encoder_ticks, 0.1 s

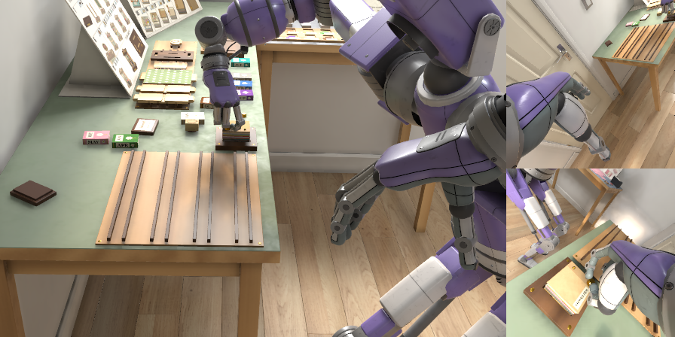R joints 83 107 -69 92 138 -80 -109, 296 -488 36, 0 0 -100, 9 100 0, 0, tips 11 37 107, 26 55 109, 7 44 70, -10 42 62. L joints 139 77 -58 97 116 -100 -15, 420 340 323, 0 -1 -100, -67 75 0, 96, tips 15 12 123, 21 -106 124, 4 -106 125, -13 -107 122. Torso joints 308. Base. Camera 759 738 676, -35 -80 -49, -93 38 4
2990,3266,1261,3098,3622,1136,807,0,11,37,107,26,55,109,7,44,70,-10,42,62,3627,2926,1389,3155,3366,910,1876,96,15,12,123,21,-106,124,4,-106,125,-13,-107,122,308,0,0,2048

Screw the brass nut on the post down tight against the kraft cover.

2990,3264,1260,3096,3622,1137,806,0,17,42,104,22,49,105,7,44,69,-10,42,61,3627,2926,1389,3155,3366,910,1876,96,15,12,123,21,-106,124,4,-106,125,-13,-107,122,308,0,0,2048
